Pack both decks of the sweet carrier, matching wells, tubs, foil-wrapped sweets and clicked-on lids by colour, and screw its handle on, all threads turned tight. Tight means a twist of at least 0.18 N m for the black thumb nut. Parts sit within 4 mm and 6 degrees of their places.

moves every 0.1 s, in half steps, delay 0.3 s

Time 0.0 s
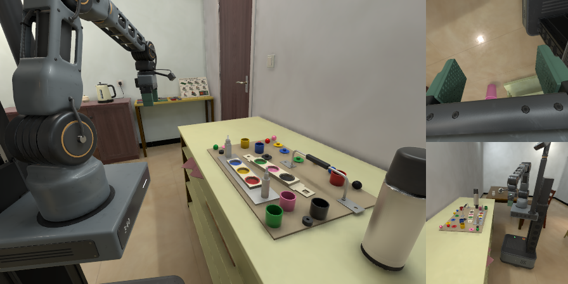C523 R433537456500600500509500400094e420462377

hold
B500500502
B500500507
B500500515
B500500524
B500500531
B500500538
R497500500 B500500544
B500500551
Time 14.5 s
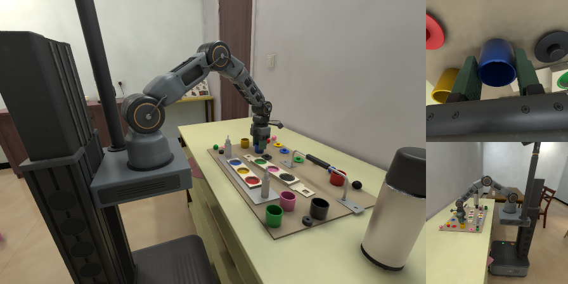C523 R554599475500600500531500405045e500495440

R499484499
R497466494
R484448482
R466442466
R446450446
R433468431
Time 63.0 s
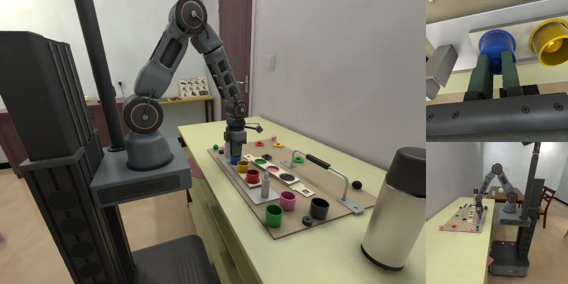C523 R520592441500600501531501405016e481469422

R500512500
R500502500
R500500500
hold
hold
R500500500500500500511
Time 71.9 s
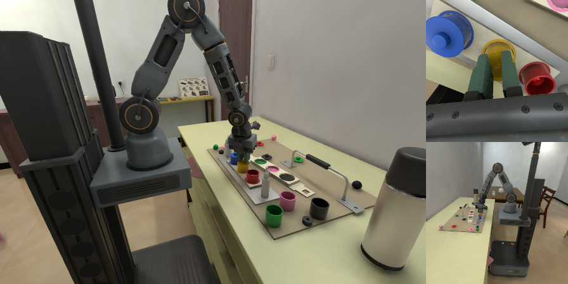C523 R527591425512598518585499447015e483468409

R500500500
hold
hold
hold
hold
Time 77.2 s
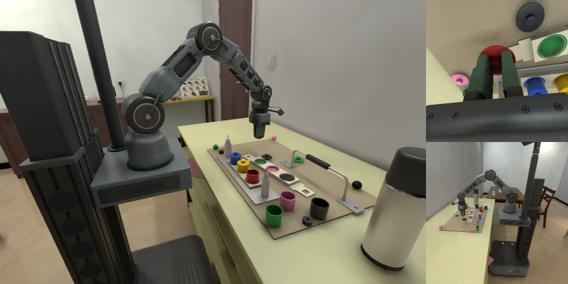C523 R550581467500600501531501405016e493483434

R464502378
R464502378
R465504376
R467508378
R468514388
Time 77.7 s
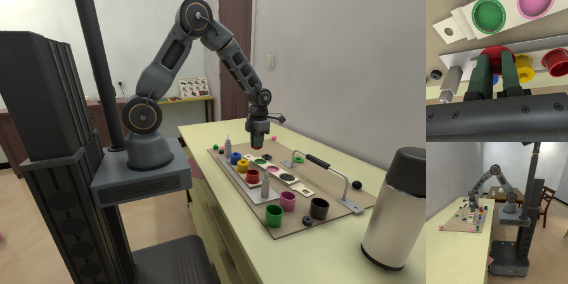C523 R541581435500600501531501405016e486471418

R472520405
R483528437
R492534471
R497524492
hold
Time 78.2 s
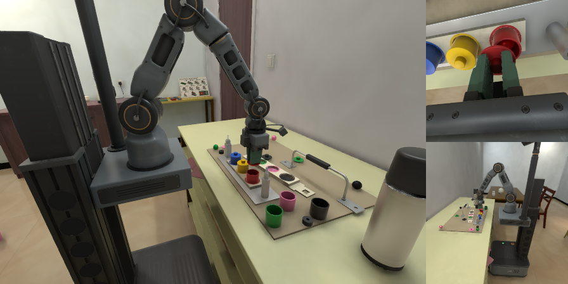C523 R532585407500600501530500405016e482467405

R501500499
hold
hold
R500506500
R499512501
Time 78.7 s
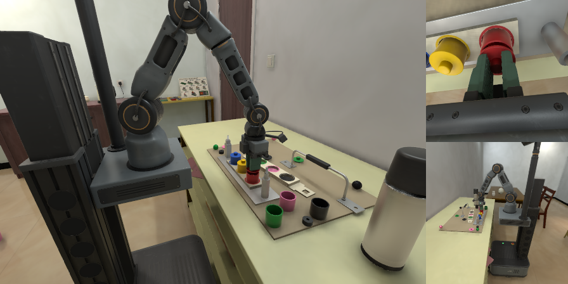C523 R532588405500600500531500405016e485469404

R499514501
R500512500
R500514500
R500518500
R500520500
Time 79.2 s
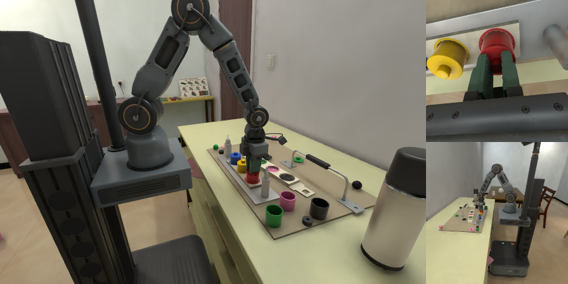C523 R532591405500600500531500405016e486470404

R500524500
hold
hold
R500512500
R500502500500498500511
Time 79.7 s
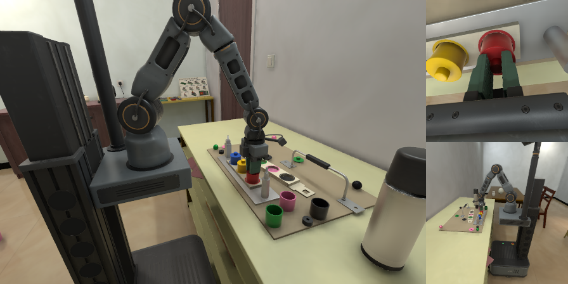C523 R532592405501600500531500405016e487470404

R500500500
R500500500500500500500
hold
hold
hold
hold
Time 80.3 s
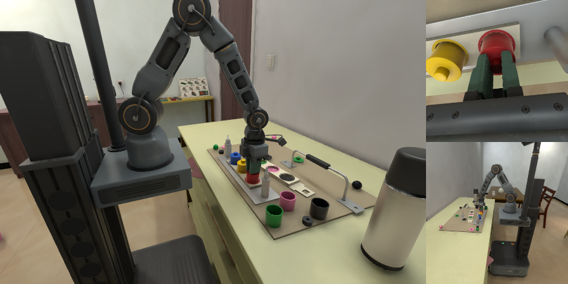C523 R532592405500600500531500405016e487470404

hold
hold
hold
hold
hold
R500486500
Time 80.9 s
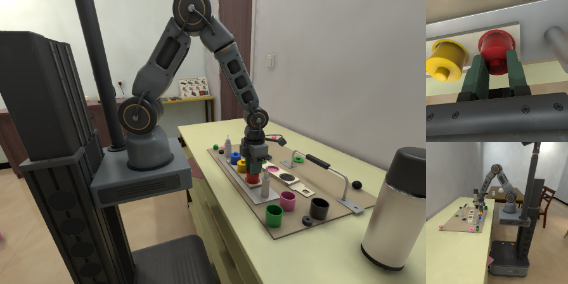C523 R532592405500600500531500405027e487470404

R503472503500504500540
R513466510500520500540
R525470521500538500540
R536480531500556500540
R541488536500566500540
R543494536500572500533
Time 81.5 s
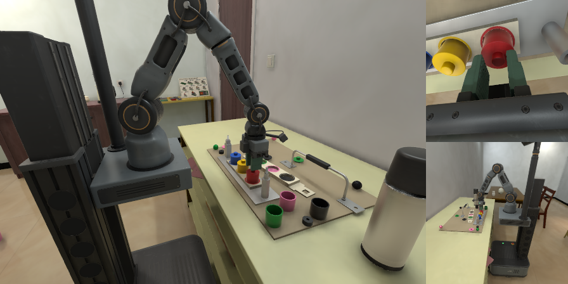C523 R533587406500600500525500403027e484468404

R541498533500574500500
R539500534501574499500
R539504534501574499500
R541508536501574501500
R543516536500572500500
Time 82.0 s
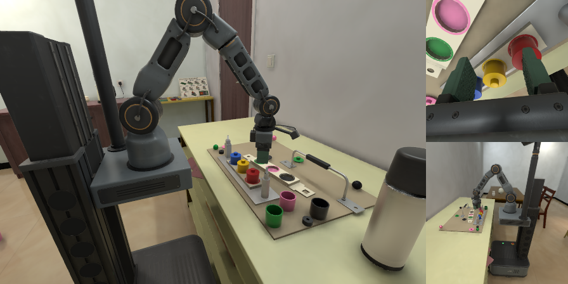C523 R543584415500600500467500405067e488471408

R539532534500562500500
R533548529501548499500
R522548518501526499500
R509538508
R501520501500502500500
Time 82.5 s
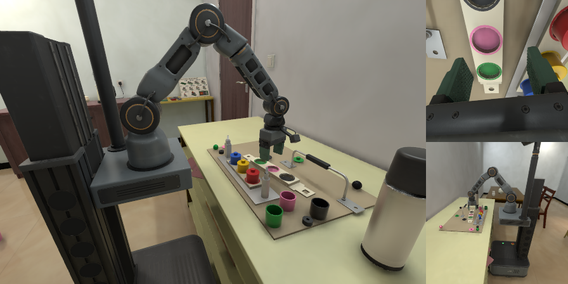C523 R554588424500600500417500444073e496478413

hold
hold
R499500499
R499502499
R499516499
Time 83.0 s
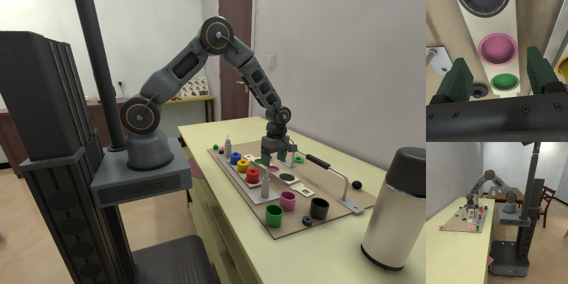C523 R557596426500600500411500454073e501484415

R499530499
R500536500
R500532500
R500524500
R500518500501498499478
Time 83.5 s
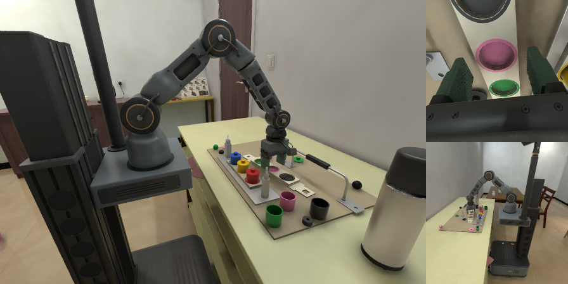C523 R556600426500600500411500454073e502485415

R500510500
R500506500500500500500
hold
R500500500
hold
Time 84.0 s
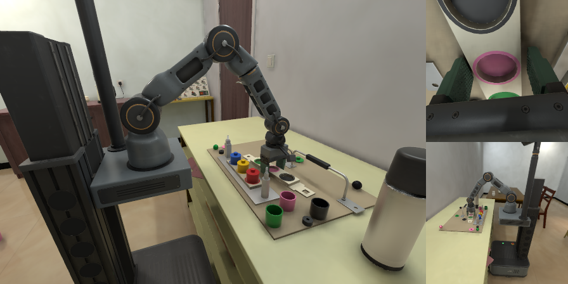C523 R556605426501600501412501453073e505489415

hold
hold
R500500500500500500493
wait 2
R501482499
R500458500
R499428499
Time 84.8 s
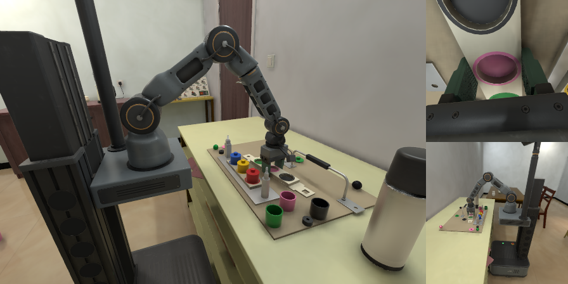C523 R556605426500600501411500454057e505489415

R496408493
R494410489500494500500
R493426487500482500500
R493444487500458500500
R491454486500436500500
